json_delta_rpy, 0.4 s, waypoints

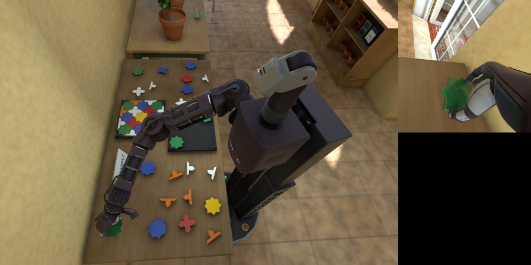R 616 59 68, 0 0 -100, 87 49 0, 37, tips 13 4 105, 13 72 105, 5 36 55, -8 34 50, -18 34 45. Base. Camera 383 260 979, -21 -49 -85, -95 31 6

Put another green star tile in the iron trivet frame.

{"arm": {"position": {"x": -0.7, "y": -0.3, "z": 44.8}, "rotation": {"roll": 0.0, "pitch": 0.1, "yaw": 0.1}, "grip": 0.28, "thumb": {"thumb_x": 0.1, "thumb_y": 14.3, "thumb_z": -0.5}, "index": {"index_x": 0.9, "index_y": -14.7, "index_z": -0.6}, "middle": {"middle_x": 0.0, "middle_y": 1.0, "middle_z": -1.8}, "ring": {"ring_x": 0.0, "ring_y": 1.3, "ring_z": -2.4}, "little": {"little_x": -0.1, "little_y": 1.3, "little_z": -1.9}}, "base": {"forward": -0.2, "left": 0.0, "turn_left": 0.0}}
